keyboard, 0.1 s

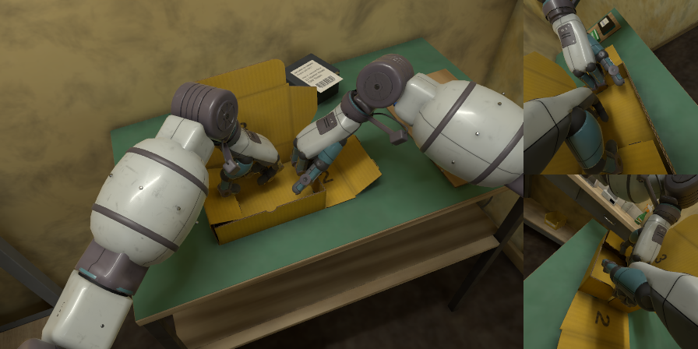R 56 677 564, -1 99 13, -99 1 -13, 0, tips 84 118 98, 32 62 90, 7 62 93. L -102 667 521, -31 95 -6, -80 -30 -53, 26, tips 24 -27 131, 25 -93 135, 8 -54 93. Base. Camera 710, -8 77 64, 99 10 0

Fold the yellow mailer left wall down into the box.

L> f5 w1 i1 l1 z2 thumb 0 1 0
